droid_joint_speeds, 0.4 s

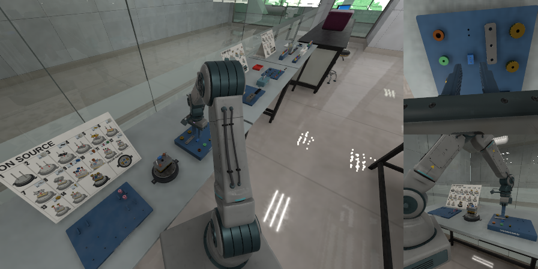R joints 12 32 4 102 -3 46 -127, 568 -78 96, 0 0 -100, 86 51 0, 28. Torso joints 534. Base. Camera -1 120 698, 65 -26 -71, -37 -93 0

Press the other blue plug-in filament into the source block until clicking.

[0.00, 0.01, 0.00, 0.01, 0.00, -0.03, 0.00, 0.75, 0.000, 0.000, 0.000, 0.000]
